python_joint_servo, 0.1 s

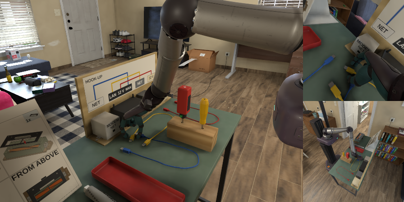R joints -23 82 -38 83 -57 -49 75, 626 63 777, -6 16 -99, 93 38 0, 38, tips 15 20 125, 24 73 125, 7 74 125, -10 40 66, -22 39 59. Torso joints 777. Base. Camera 160 583 1261, 52 -74 -43, -82 -57 -2
arm.servo_j([-0.410, 1.427, -0.668, 1.450, -0.994, -0.853, 1.312])
arm.gripper.move(0.038)
arm.move_thumb(0.015, 0.020, 0.125)
arm.move_index(0.024, 0.073, 0.125)
arm.move_middle(0.007, 0.074, 0.125)
arm.move_ring(-0.010, 0.040, 0.066)
arm.move_little(-0.022, 0.039, 0.059)
torso.move(0.777)
base.move(0.000, 0.000, 0.000)

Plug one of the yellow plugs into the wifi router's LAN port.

arm.servo_j([-0.408, 1.433, -0.665, 1.447, -0.989, -0.851, 1.309])
arm.move_thumb(0.015, 0.020, 0.124)
arm.move_middle(0.007, 0.073, 0.126)
arm.move_little(-0.021, 0.039, 0.059)
